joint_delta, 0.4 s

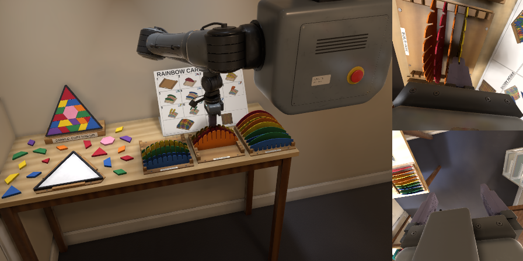R joints -26 136 17 101 -65 36 127, 465 -437 411, 0 0 -100, 0 -100 0, 94. L joints 81 32 -114 97 -62 -11 63, 440 175 73, 0 0 -100, 100 -1 0, 1. Torso joints 655. Base. Camera -777 506 840, 83 -18 -53, -23 -97 -4

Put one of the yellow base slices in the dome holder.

L502495489496510502500515 B500500500
